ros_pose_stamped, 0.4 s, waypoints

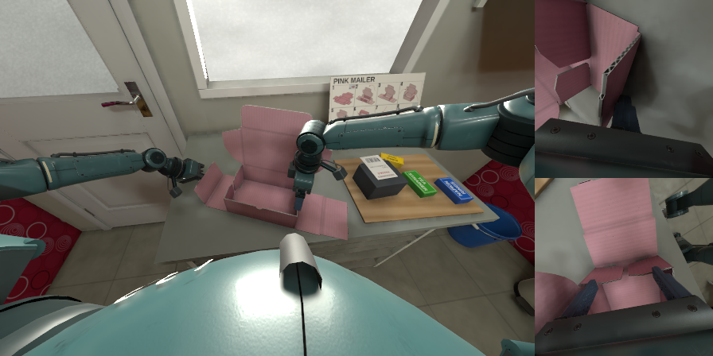R 448 -49 87, 2 -1 -100, -99 13 -2, 95. L 511 278 23, 36 -53 -77, 10 84 -54, 0. Base. Head 7 49. Camera 104 11 534, 66 9 -75, 13 -99 0
right_pose: {position: {x: 0.4483, y: -0.0486, z: 0.0872}, orientation: {x: -0.659, y: 0.752, z: -0.009, w: 0.005}}
right_gripper: {position: 0.0952}
left_pose: {position: {x: 0.5113, y: 0.2779, z: 0.0234}, orientation: {x: -0.006, y: 0.939, z: -0.285, w: 0.191}}
left_gripper: {position: 0.0000}
base: {forward: 0.0000, left: 0.0000, turn_left: 0.000}
head: {pan: 0.130, tilt: 0.849}

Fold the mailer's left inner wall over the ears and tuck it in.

right_pose: {position: {x: 0.4450, y: -0.0495, z: 0.0701}, orientation: {x: -0.662, y: 0.749, z: -0.002, w: -0.005}}
right_gripper: {position: 0.0957}
left_pose: {position: {x: 0.5164, y: 0.2576, z: 0.0532}, orientation: {x: 0.002, y: 0.944, z: -0.270, w: 0.189}}
left_gripper: {position: 0.0150}
base: {forward: 0.0000, left: -0.0002, turn_left: -0.001}
head: {pan: 0.132, tilt: 0.849}
